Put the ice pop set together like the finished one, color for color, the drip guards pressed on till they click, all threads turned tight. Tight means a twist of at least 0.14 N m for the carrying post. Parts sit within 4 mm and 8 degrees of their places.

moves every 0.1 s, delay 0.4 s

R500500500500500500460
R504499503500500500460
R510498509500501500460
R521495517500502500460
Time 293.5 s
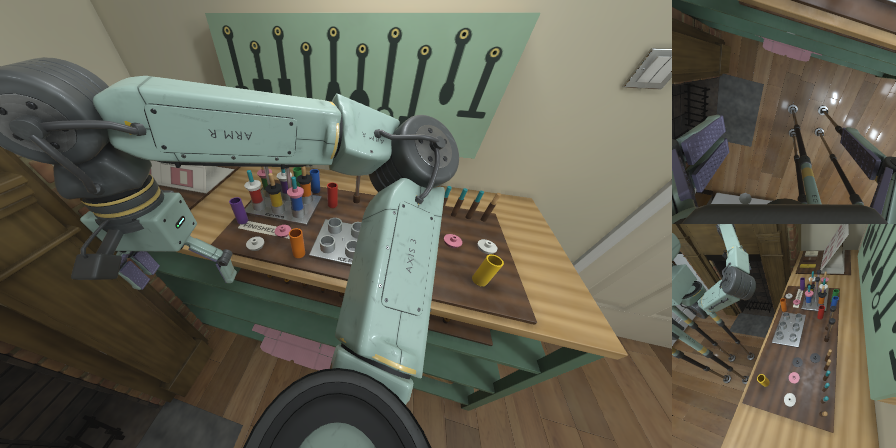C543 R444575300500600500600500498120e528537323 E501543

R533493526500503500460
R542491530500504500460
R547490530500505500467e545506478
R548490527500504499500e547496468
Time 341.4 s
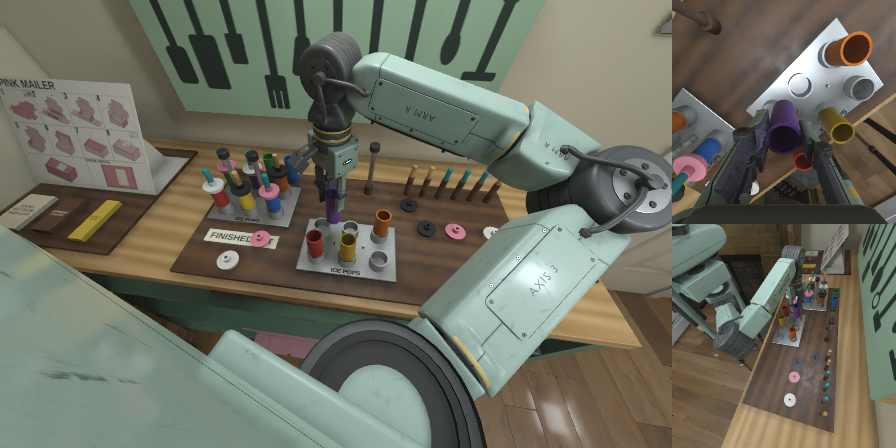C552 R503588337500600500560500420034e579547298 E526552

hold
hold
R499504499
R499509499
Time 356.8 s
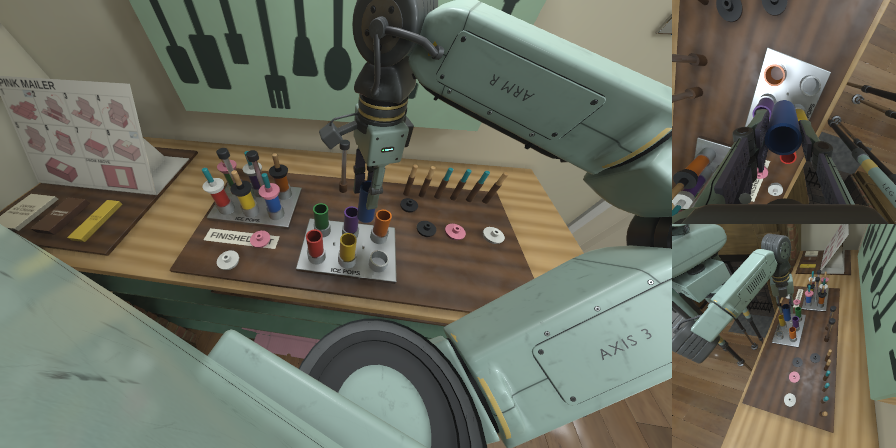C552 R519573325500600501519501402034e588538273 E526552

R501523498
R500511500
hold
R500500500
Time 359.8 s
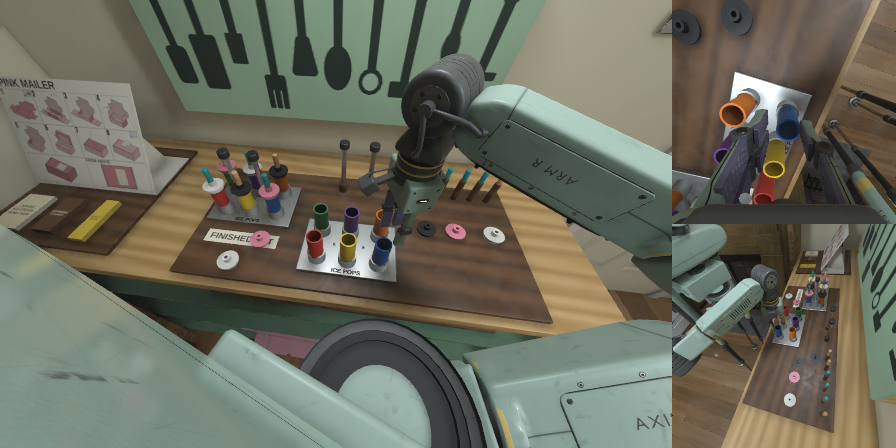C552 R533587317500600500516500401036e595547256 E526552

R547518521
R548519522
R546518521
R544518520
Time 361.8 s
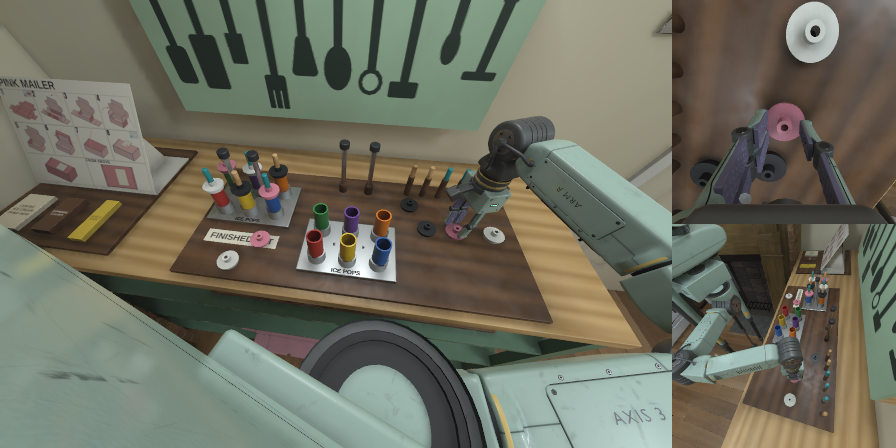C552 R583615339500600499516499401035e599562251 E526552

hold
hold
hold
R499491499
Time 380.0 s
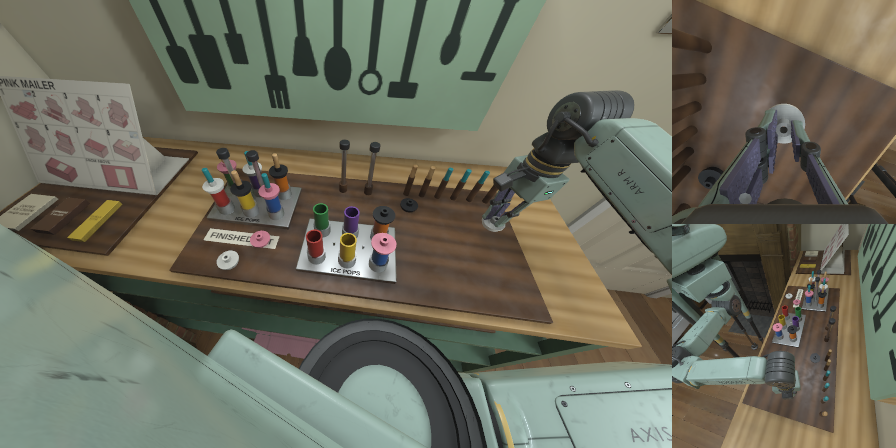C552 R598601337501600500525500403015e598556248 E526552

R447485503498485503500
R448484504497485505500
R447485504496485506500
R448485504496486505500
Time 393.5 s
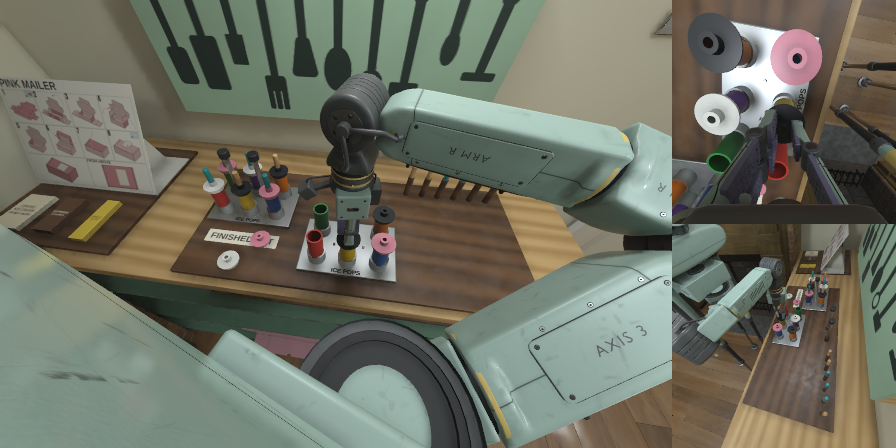C552 R508593317501600500502500400016e587539276 E526552

R501502500
hold
hold
R500502500500500500514
hold
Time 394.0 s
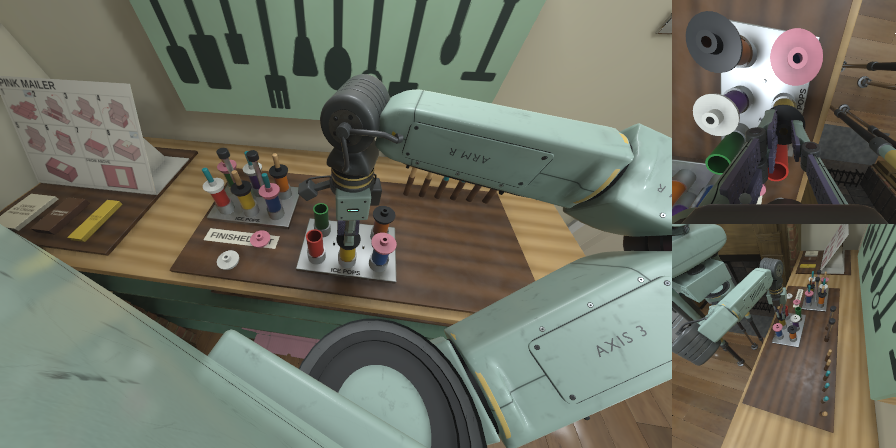C552 R508592317501600500502500400015e587539275 E526552

hold
hold
hold
hold
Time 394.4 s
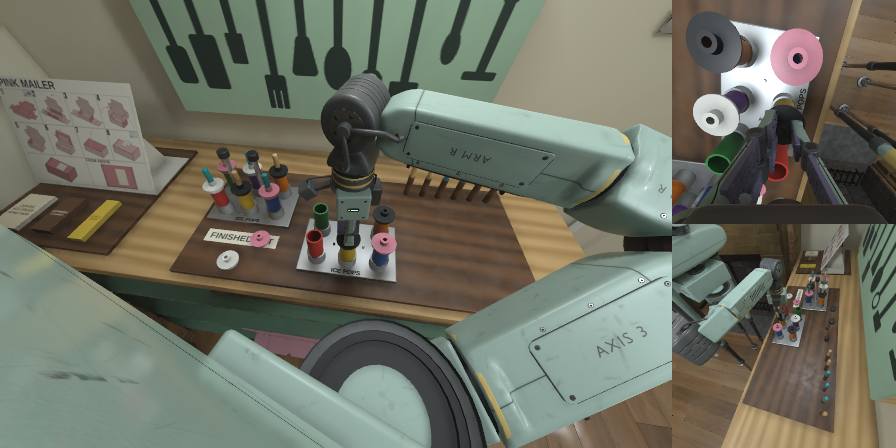C552 R508593317500600500502500400017e588539275 E526552

R500499500
R499491500
R493483500500500501507
R483477500e491495518
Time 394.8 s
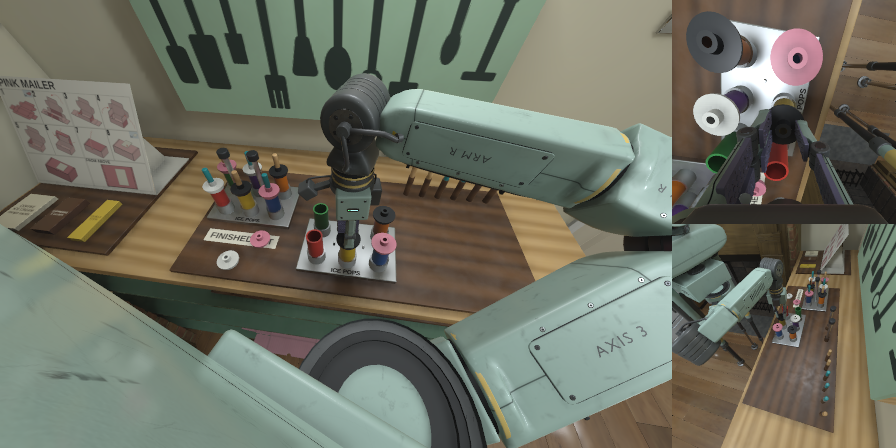C552 R508592317501600500502500400029e587539275 E526552

R471483500e484497533
R459496501e476498545
R451507501e468501553
R447514501e463509559
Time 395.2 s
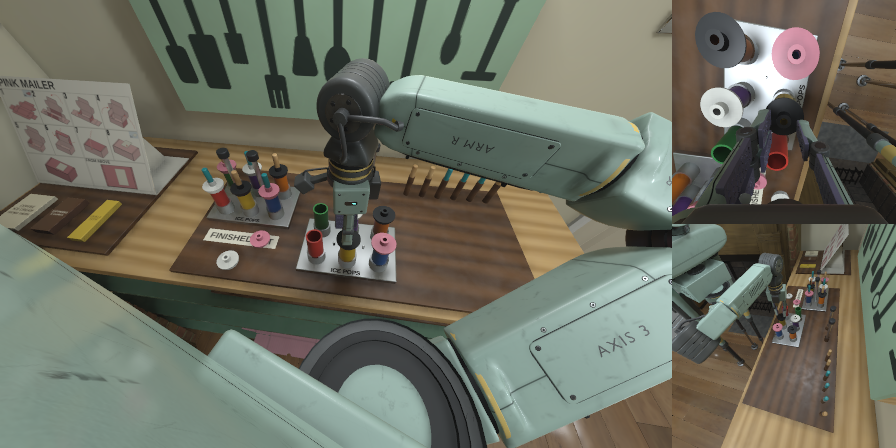C552 R506588317500600500502500400032e587538275 E526552

R447518501e460509554
R448519501e457513551
R448518500e454509544
R448518501e452506537
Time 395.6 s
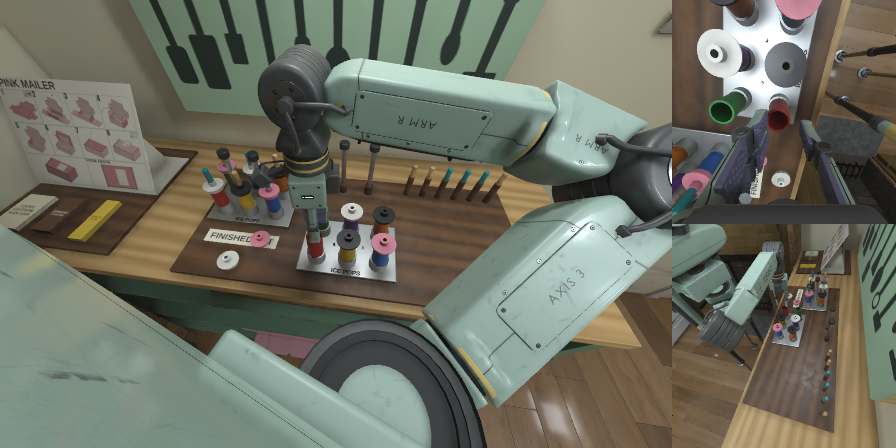C552 R489587317500600500502500400037e577537293 E526552

R449518501e450513535
R449518501e449515531
R449519501e450509524
R450519501e451504518
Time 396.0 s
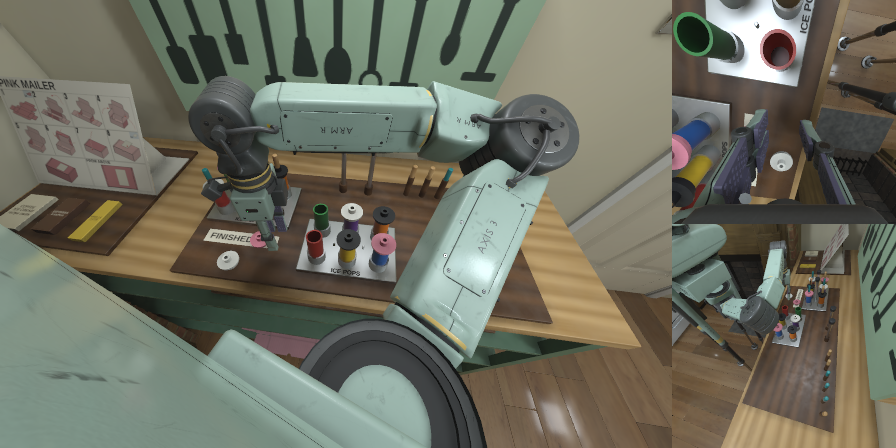C552 R466594317501600500502500400037e559541314 E526552

R459517501
R473514501
R485510501
hold
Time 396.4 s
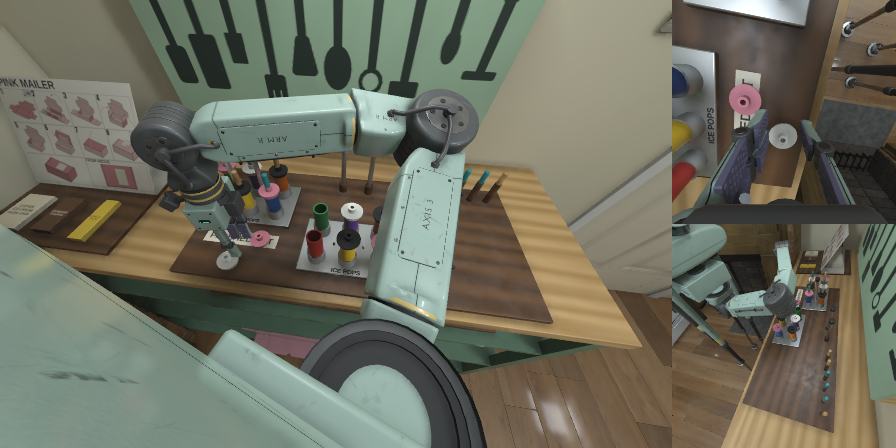C552 R445602318501600499502499400037e537544327 E526552

hold
hold
R500508500
R500517500
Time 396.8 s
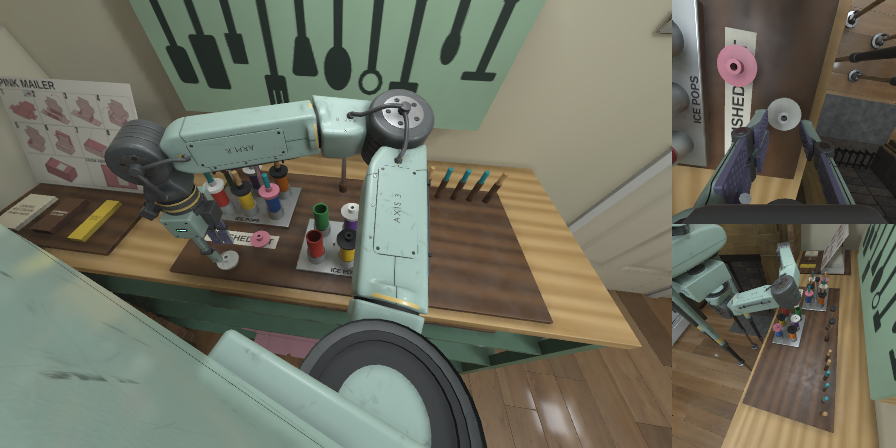C552 R435607318500600500502500400037e524546331 E526552

R500521500
R500519500500500500464
R500512500
R500506500
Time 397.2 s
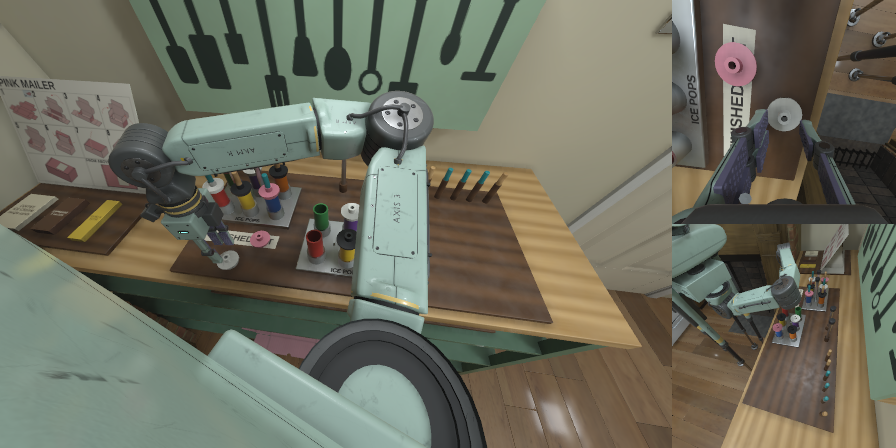C552 R435609318500600500502500400037e524547331 E526552

hold
R500500500
hold
hold
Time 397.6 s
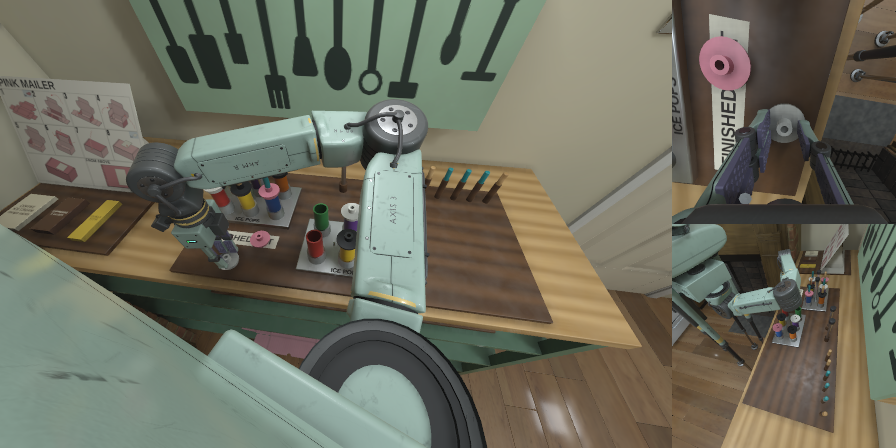C552 R435616318500600500502500400028e524550332 E526552

hold
hold
R501492500
R503483500
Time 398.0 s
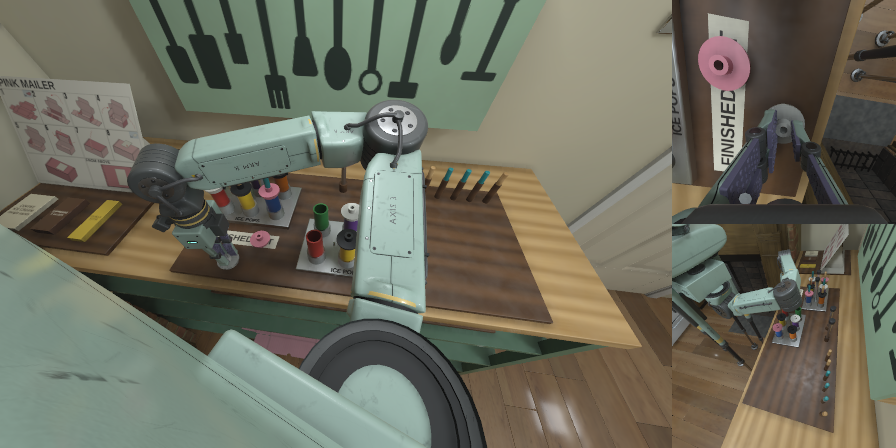C552 R435616318500600500502500400016e524550333 E526552

R512471500
R523463501500499500500
R535464501500499502500
R545469501499498504500
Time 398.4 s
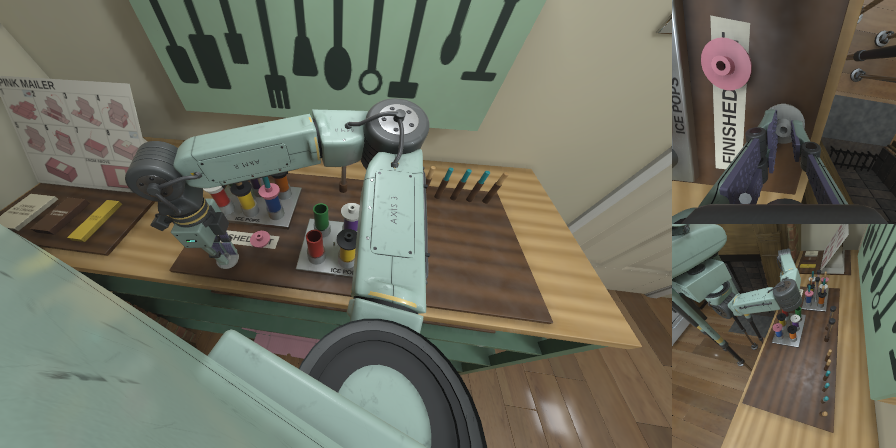C552 R435614318500600500502500400015e524550332 E526552

R551476502499498505500
R553480502499498505500e560515475
R553482502499499505500e558521472
R553482502499499505500
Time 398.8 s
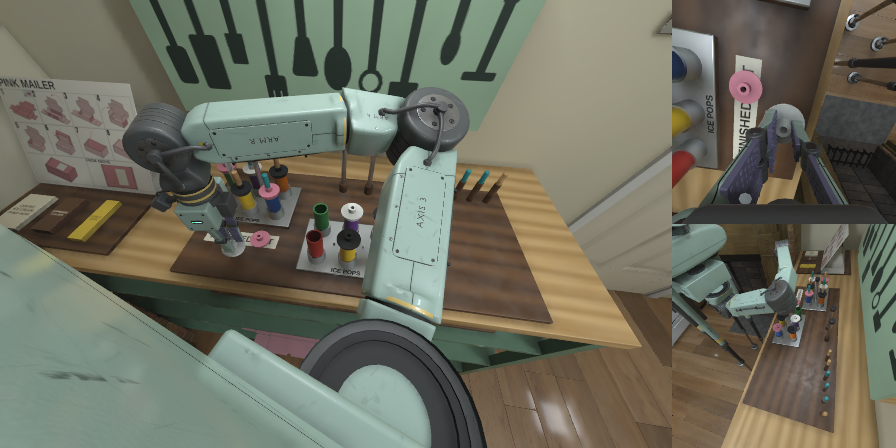C552 R446600318497600500503501400015e534544328 E526552

R555481502499498505500
R554482501499498505500
R552487502499498505500e544513453
R546493502499498505500e537511454
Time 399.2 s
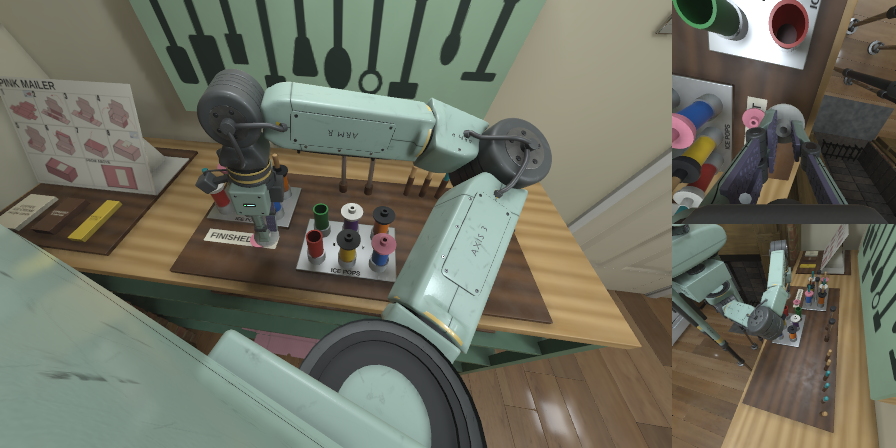C552 R468591319488599500505500400015e560550318 E526552

R533501501499499505500
R519508500499499505500
R507508501500500503500
R502503501500500501500
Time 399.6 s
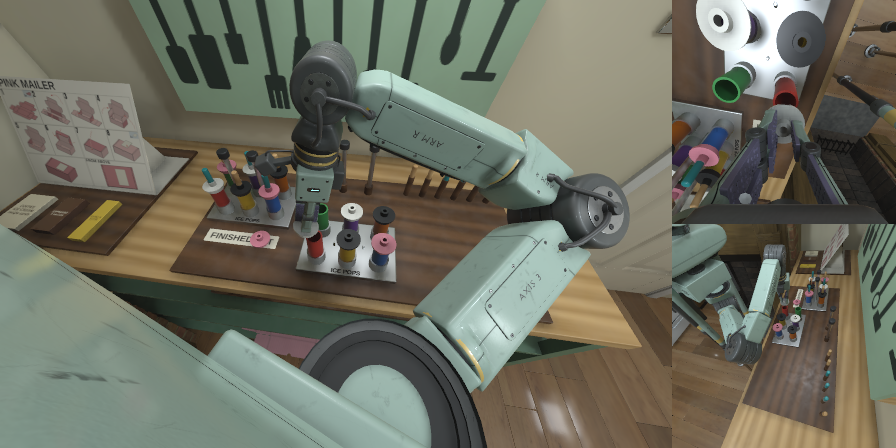C552 R490584320480598499508500400015e580558300 E526552

hold
hold
R495503499
R491506497
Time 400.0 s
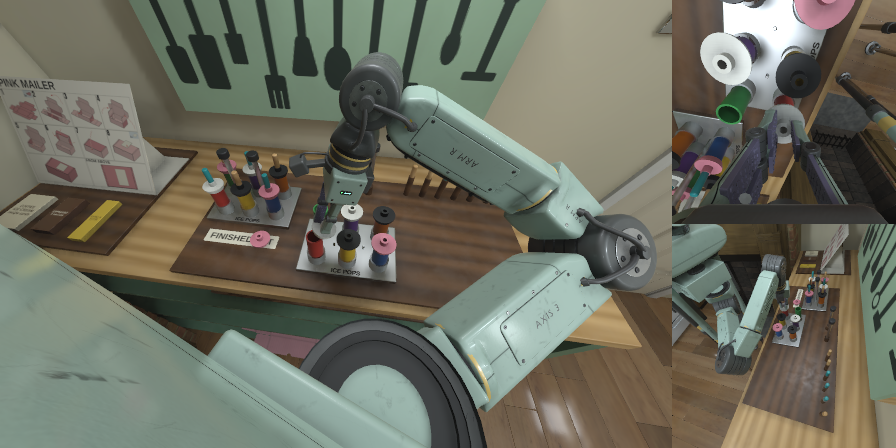C552 R497586320474597498509500400015e588565290 E526552

R489507497
R491506499
R494506500
R497505500
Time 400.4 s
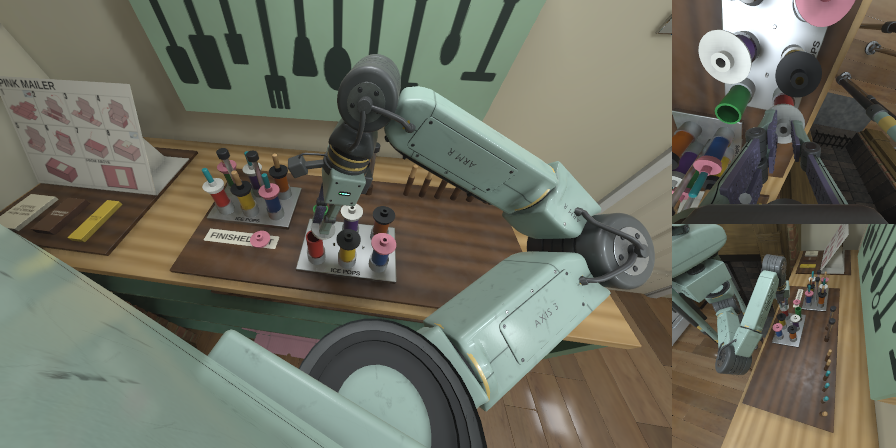C552 R496587320474597497509500400015e588566291 E526552

R498503500
R498502500500500499500
R497502500501500495500
R496501499501500492500
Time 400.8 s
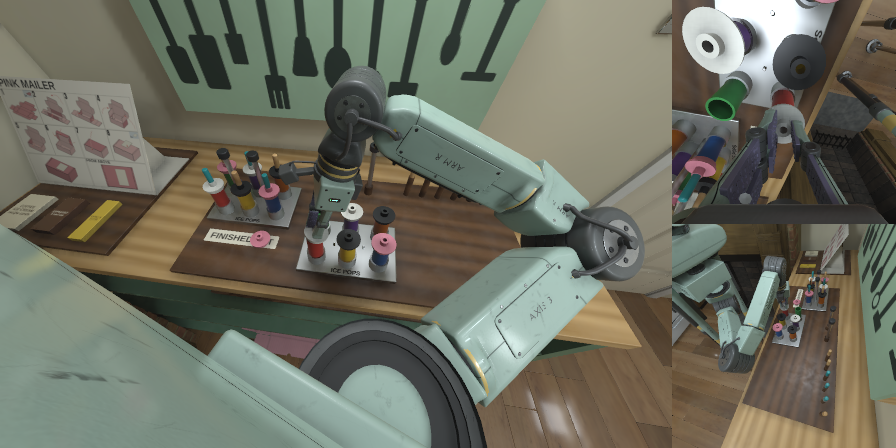C552 R493590319475597497509500400015e587565293 E526552

R495502499501500489500
R496503500501500487500
R497504500501500487500
R498505500501500489500
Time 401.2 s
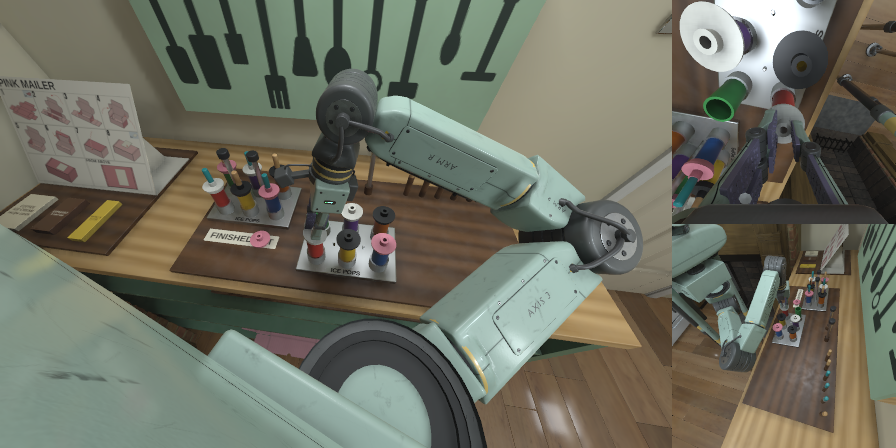C552 R491591319479598498509500400015e585564294 E526552

R500504500501500494500
hold
hold
R501507500
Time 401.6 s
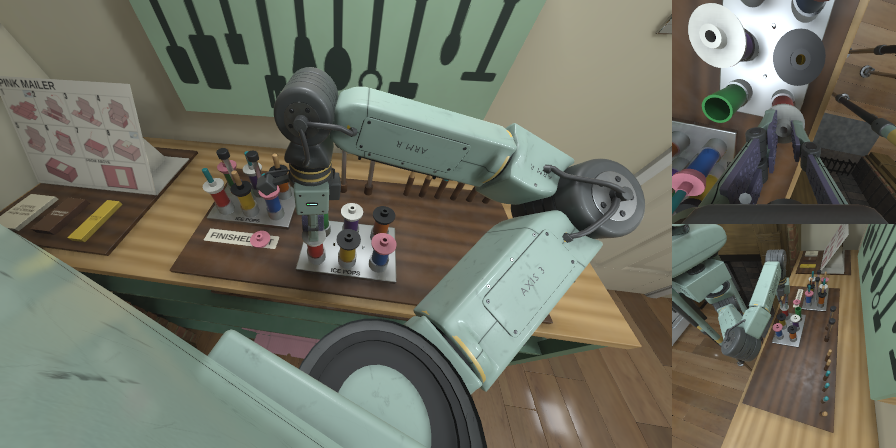C552 R490592319497600499509500400015e579553300 E526552

R500511500
R500514499
R501517500
R501517500
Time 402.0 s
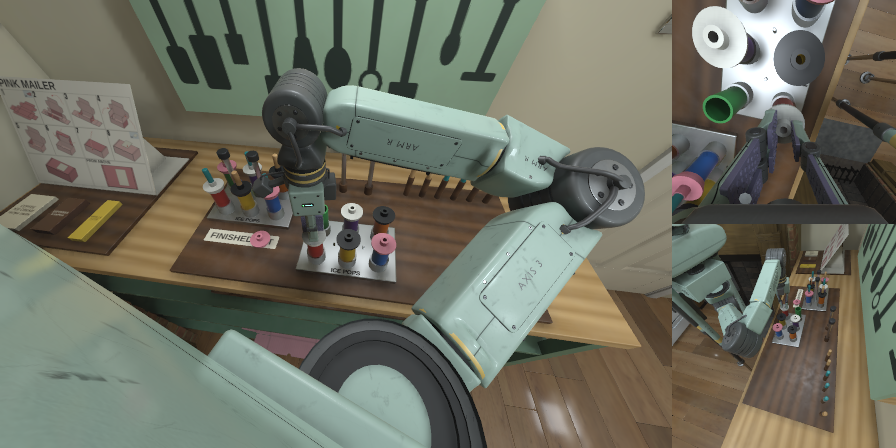C552 R490592319499600500509500400015e577550302 E526552

hold
R501509500
R501503500
R501502500
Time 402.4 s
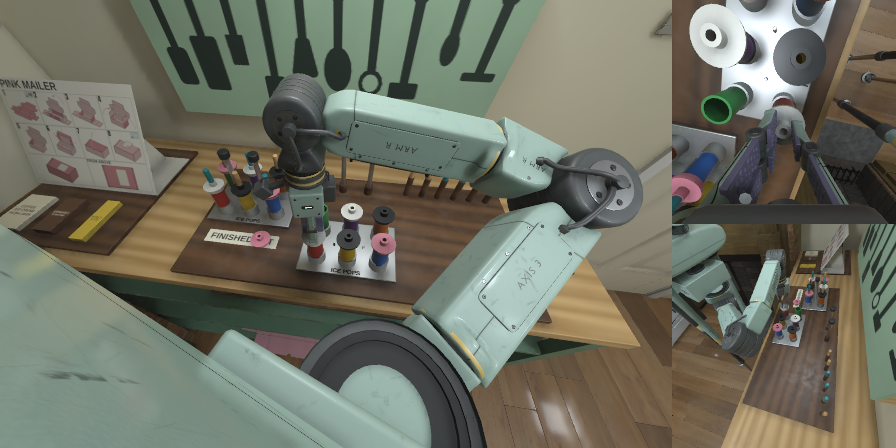C552 R490593320500600501509501400016e577551303 E526552

hold
hold
R500502499499500500515
hold
hold
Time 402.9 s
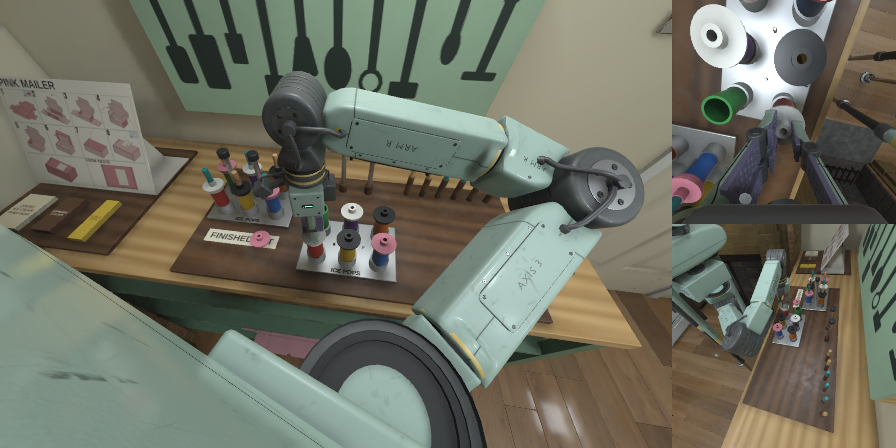C552 R490593319500600500509500400015e577550302 E526552

R501503500500500500500
hold
hold
R500499500
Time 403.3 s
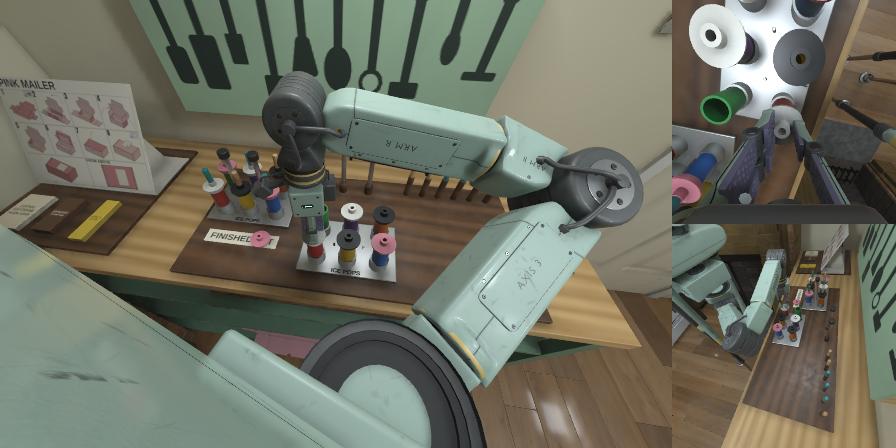C552 R490593319500600500509500400025e577550302 E526552

R500491500
R498482501500498500506
R494475502500494500500
R490478504500489500500
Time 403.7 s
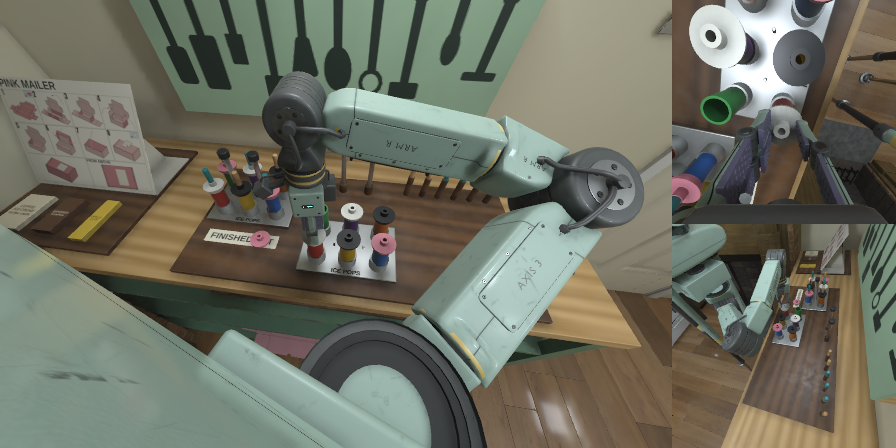C552 R490593319500600500509500400030e577550302 E526552

R486487506500484500500e485493513
R484496506500482500500e486490510
R483502506500482500500e486491509
R483507506500482500500e486500513
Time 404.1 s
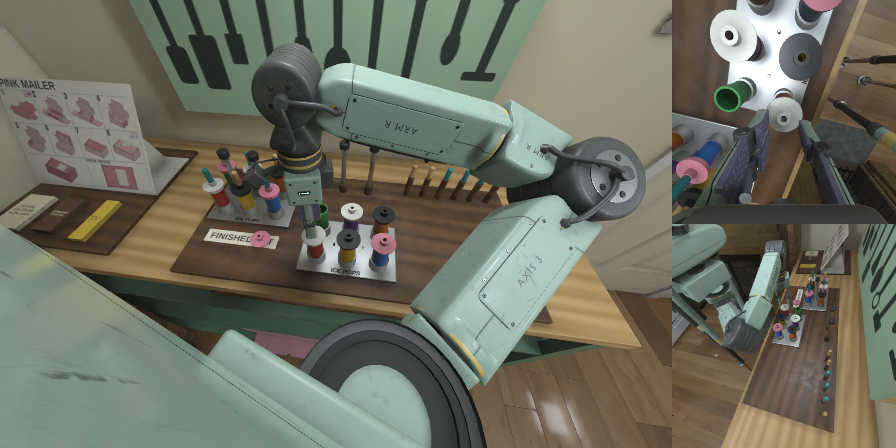C552 R488585320500600500515500401036e575547303 E526552

R483510507500481500500
R483512507500481500500
R483512506500482500500
R483513506500482501500
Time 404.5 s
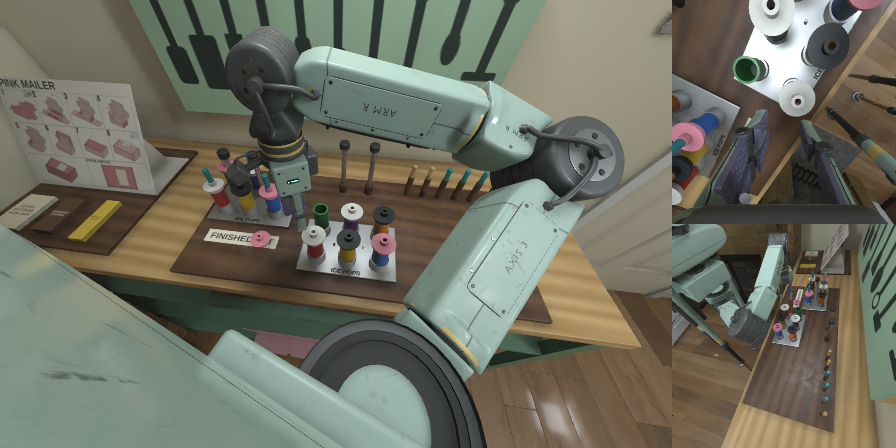C552 R482583322500600500539500408036e569543307 E526552

R483513507500481501500e488507512
R484513507500481500500e488497508
R484513506501482500500e487496507
R483513506501482501500e486502509
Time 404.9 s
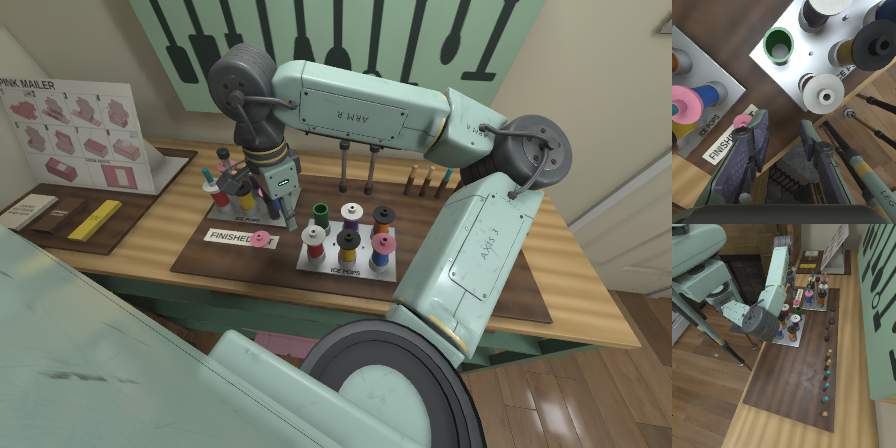C552 R474588325501600499562499422036e562547315 E526552

R483513506500481501500e485509512
R483513507500481500500e485511513
R483514506500482500500e484513513
R483513506500482500500
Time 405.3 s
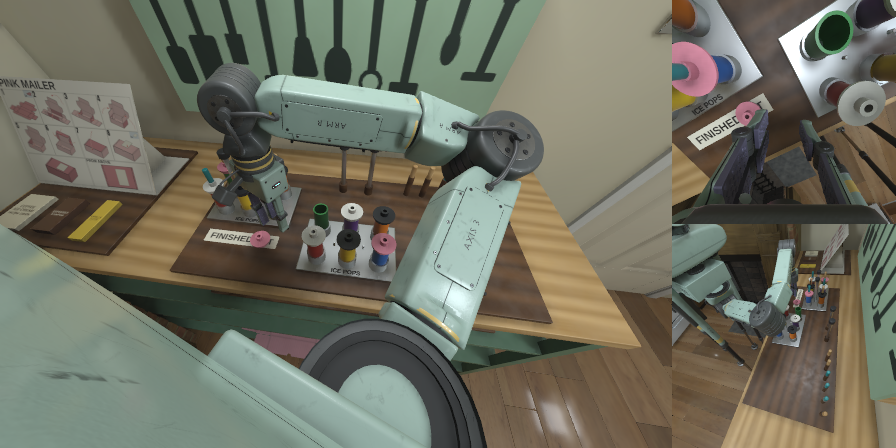C552 R468594328501600500581499441036e557548319 E526552

R483513507500481501500
R483513506500482501500
R484514506501483500500
R487512505501485500500
